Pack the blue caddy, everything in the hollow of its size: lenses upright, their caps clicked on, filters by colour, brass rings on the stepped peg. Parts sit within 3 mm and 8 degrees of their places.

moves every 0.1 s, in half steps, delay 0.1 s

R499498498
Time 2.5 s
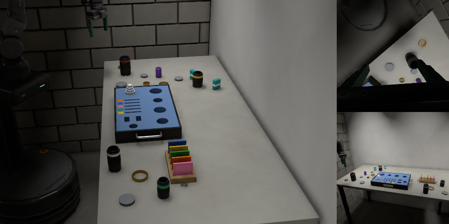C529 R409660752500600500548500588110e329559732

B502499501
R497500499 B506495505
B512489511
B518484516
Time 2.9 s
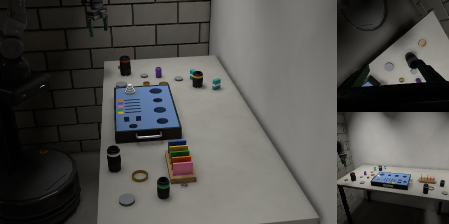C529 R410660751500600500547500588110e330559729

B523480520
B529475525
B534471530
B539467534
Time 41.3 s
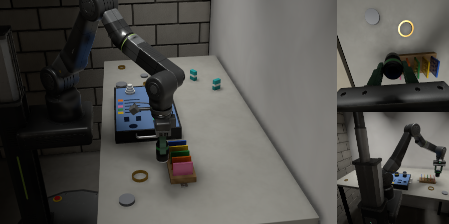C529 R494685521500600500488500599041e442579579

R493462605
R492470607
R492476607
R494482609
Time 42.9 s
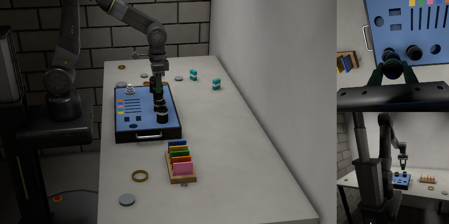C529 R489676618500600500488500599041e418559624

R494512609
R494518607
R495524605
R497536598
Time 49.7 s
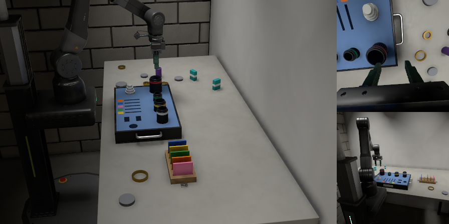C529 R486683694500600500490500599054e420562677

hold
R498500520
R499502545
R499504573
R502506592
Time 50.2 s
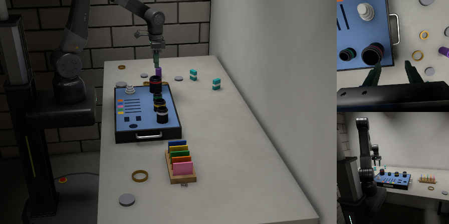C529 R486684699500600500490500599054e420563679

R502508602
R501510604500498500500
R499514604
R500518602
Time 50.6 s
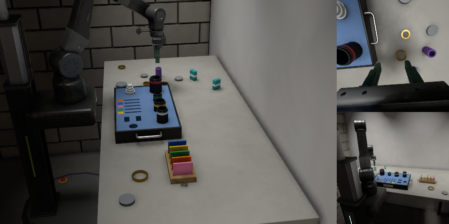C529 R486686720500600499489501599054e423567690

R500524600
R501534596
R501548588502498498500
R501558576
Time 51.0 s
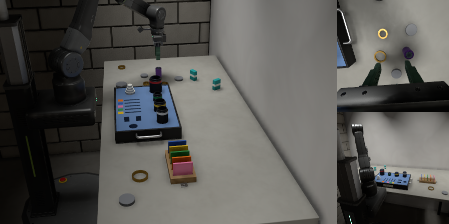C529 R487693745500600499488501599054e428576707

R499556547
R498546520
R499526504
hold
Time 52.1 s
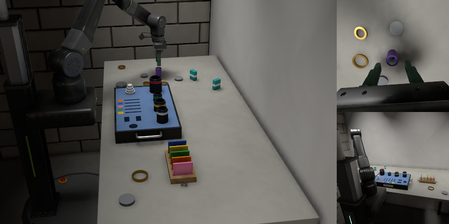C529 R487705754500600500488500599054e432582714

hold
R496512497
R496526497
R498536498
R498536498
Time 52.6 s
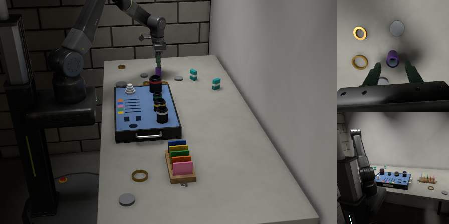C529 R487708754500600500488500599054e433585716

R499530496
R498522498
R498514498
hold
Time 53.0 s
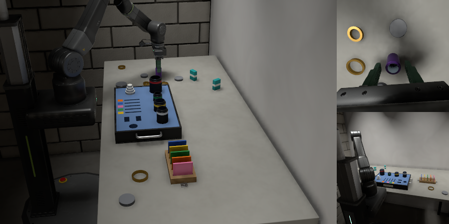C529 R487714753500600500488500599054e435587718

hold
R498496498500500500471
hold
hold
hold
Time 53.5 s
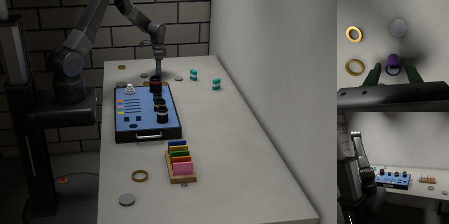C529 R487715753500600500488500599035e435588718

hold
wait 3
R498476498500500500490
R499450496
R495420483
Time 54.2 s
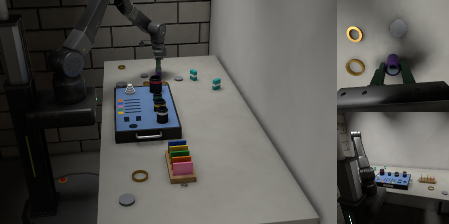C529 R487712753500600500488500599033e434585716

R494404468
R490404447
R488414430
R487428416
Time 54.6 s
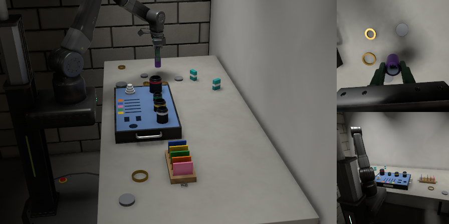C529 R485693745500600500488500599033e426573703

R487440405
R484454399
R483462394
R483472391
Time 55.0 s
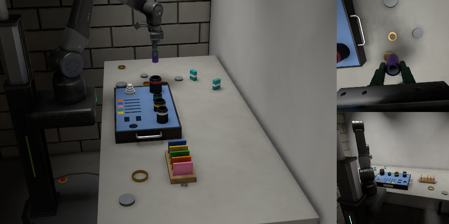C529 R482681725500600500488500599033e418564687

R481478390
R481484390
R482488388
R484494389
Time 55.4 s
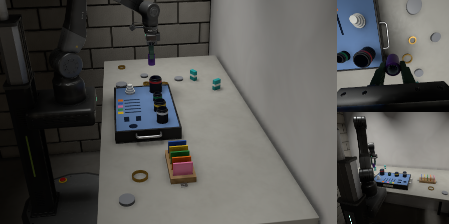C529 R479677701500600500488500599033e410559674

R484498389
R482500388
R482502388
R484502389
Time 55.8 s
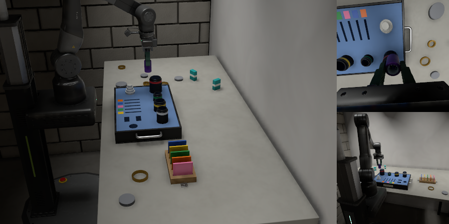C529 R475676680500600501488499599033e406557668

R484502389
R484504389
R484504389
R484504389
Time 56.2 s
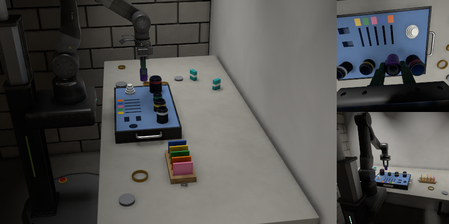C529 R472677656500600501488499599033e403556662

R484506389
R484510389
R486512389
R485518391
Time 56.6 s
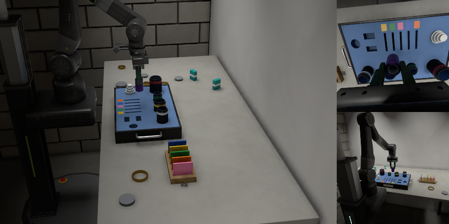C529 R468678632500600501488499599033e405557656

R485524393
R486534397
R488544408
R490556431
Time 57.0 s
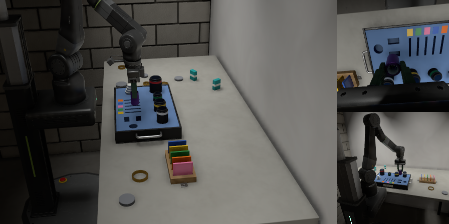C529 R465684609500600501488499599033e412559648

R493562452
R497558475
R500544492498500500500
R500522500
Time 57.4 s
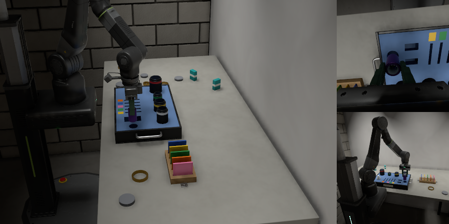C529 R463696598500600500488500599033e423564638

R500506502
hold
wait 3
R499498504
R499500504
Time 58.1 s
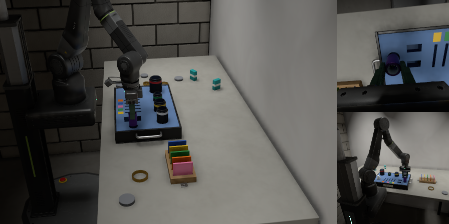C529 R463699598500600500488500599033e426565637

hold
hold
hold
R497504504
R497510504
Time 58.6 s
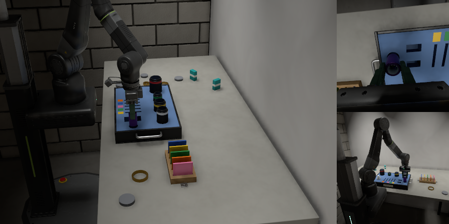C529 R463699598500600500488500599033e426565637

R500512502
R500512502
hold
R498502502
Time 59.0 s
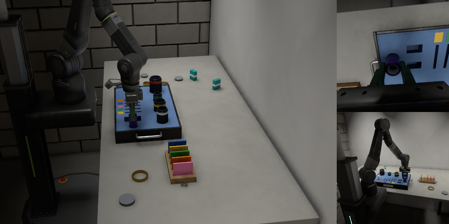C529 R463702598500600500488500599033e428566636

hold
hold
R500510500
R500520502
R498526502
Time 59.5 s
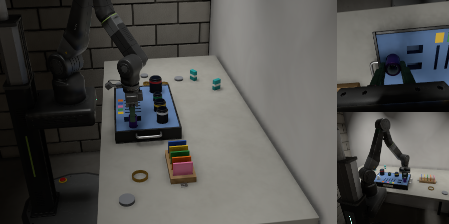C529 R463704598500600500488500599033e430568635

R498522502
R500516502
R500508500500500500513
hold
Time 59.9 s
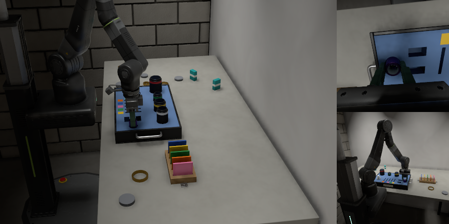C529 R463708598500600500488500599033e433569633

R498500502
hold
hold
hold
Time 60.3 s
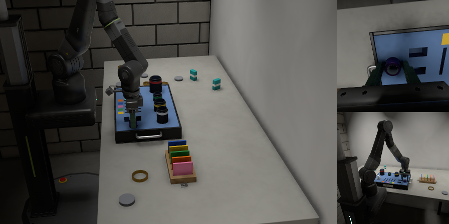C529 R463709598500600500488500599046e433570633

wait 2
R500476502
R501450504498500500513
R514428519498504498500
R531420539500508500500
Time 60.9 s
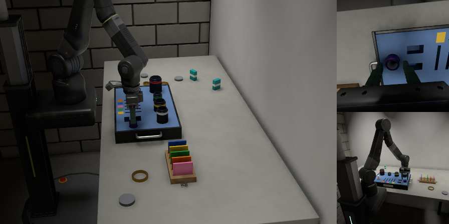C529 R464702599500600499488501599046e429567635

R551434561500512500500
R564454576500516500500
R569472583502520500500
R573484584502520500500
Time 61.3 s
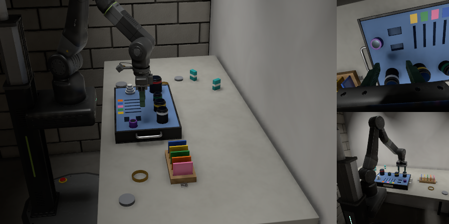C529 R475689612500600499499501600059e423562646

R573492584500520500500
R572496586500522498500
R572500586502524498500
R573504584502524498500
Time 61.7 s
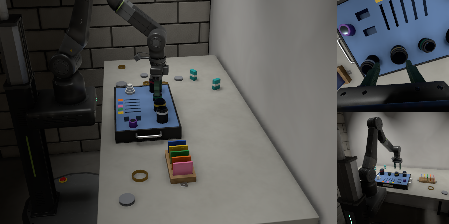C529 R491687631500600499515501599059e428564653

R575504585500526498500
R572504586500526500500
R572504586502526500500
R571504584502526498500
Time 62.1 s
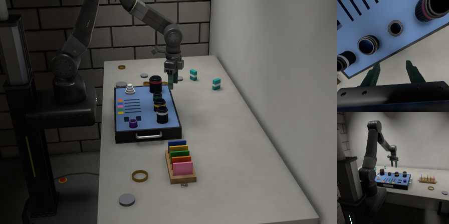C529 R508688649499600499534501594059e438568661

R571504584500526498500
R571504584500524498500
R573504584502524498500
R573502584502526498500
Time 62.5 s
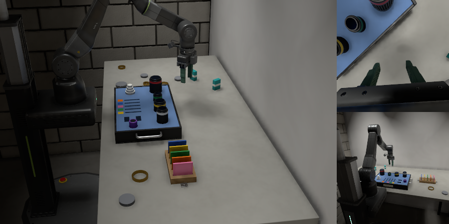C529 R524690668500600499551501586059e447575670

R571502584500524500500
R571504584500522500500
R571506584500522498500
R571506584502522498500
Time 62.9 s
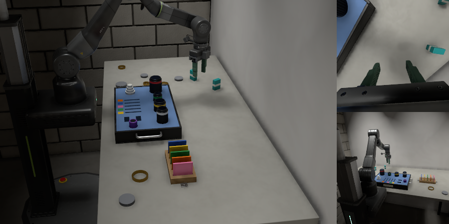C529 R542691688499600499567501574059e460588681

R571510584502520498500
R571520582500518498500
R568532577500518498500
R559544569500516500500
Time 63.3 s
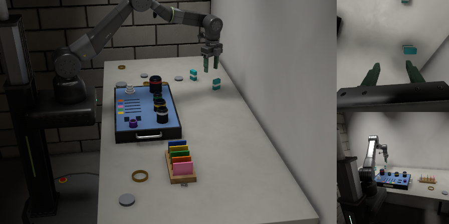C529 R557695706500600499577501563059e471605691

R539548547502510500500
R520546524502504498500
R507524506
hold
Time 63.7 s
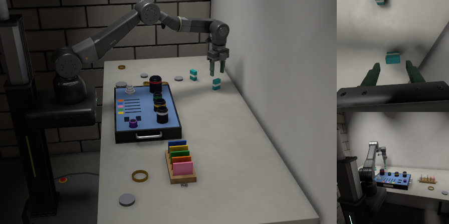C529 R563704713499600500580501559059e476617696

R498498498
hold
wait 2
R499496496
hold
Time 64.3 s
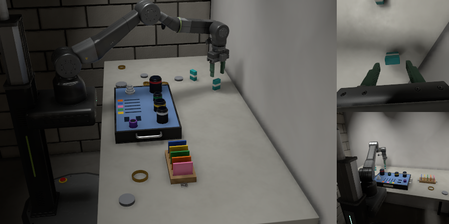C529 R563705713500600500580500560059e476617696

hold
hold
R496514497
R496528499
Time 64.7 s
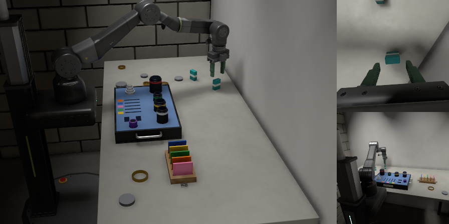C529 R563705713500600500580500560059e477618695

R498536500
R498536500
R498532498
R498524498
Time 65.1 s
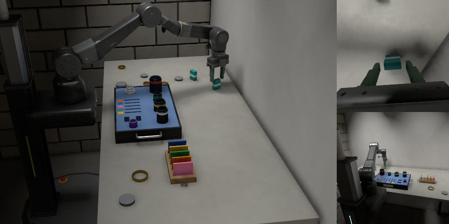C529 R563713713500600500580500560059e478620696

R498512498
hold
hold
R498498500500500500472
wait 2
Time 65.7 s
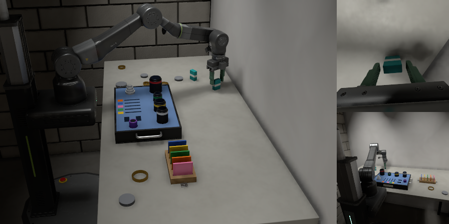C529 R563715713500600500580500560059e478622696

hold
hold
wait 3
R495476495
R490454490500498500500
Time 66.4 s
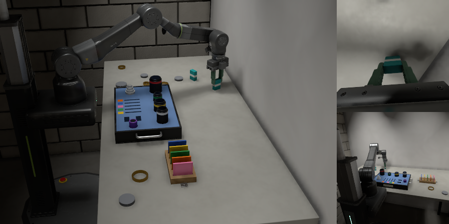C529 R563715713500600500580500560039e478621696

R471436470500494500500
R451434449500488500500
R437438436500482500500
R431452429500480500500
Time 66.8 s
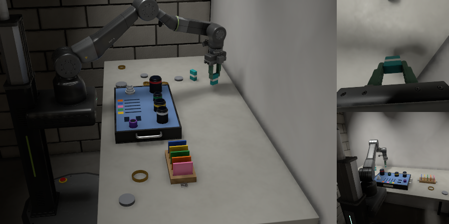C529 R556702705500600500576500565039e470604690

R428464424500480502500
R426468424500478502500
R424472423500476500500
R424476423500476500500
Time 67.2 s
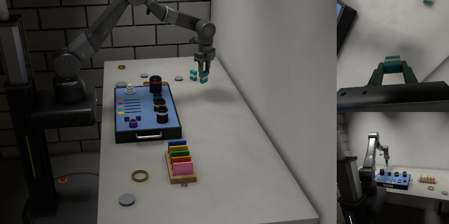C529 R540695689500600500565500576039e459587681

R424478421498476502500
R426478424498474502500
R426476424500474502500
R424476423500474500500
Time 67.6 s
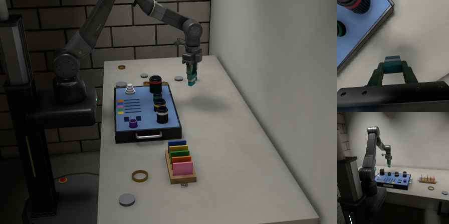C529 R524690673500600500549500587039e448576672

R424478423500474500500
R424478423500472500500
R424478421500472502500
R424480421498474502500
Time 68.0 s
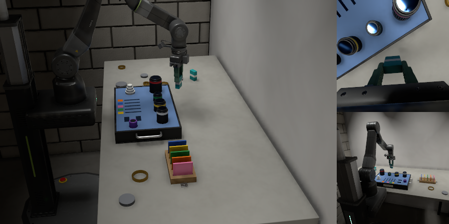C529 R510686658500600501533499595039e438569665

R426482424498476502500
R424484423500476500500
R424488421500476500500
R424494421500476500500
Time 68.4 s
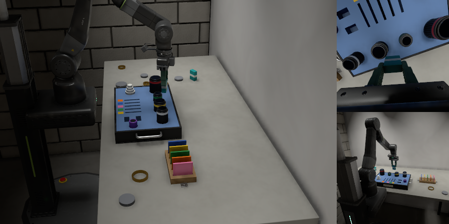C529 R492682639500600501512499599039e423562657

R424502423498478502500
R425510426498480502500
R432522431498482500500
R441536439500486500500
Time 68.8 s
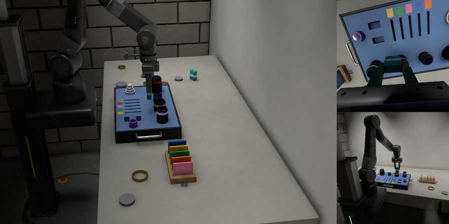C529 R478683624500600500497500600039e417560653

R458550457500490502500
R473560472498492502500
R486554487
R495540497
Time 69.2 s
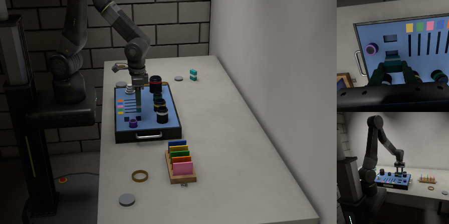C529 R468693614499600500488500599039e422562647

R498520502500500500500
hold
R500498502
hold
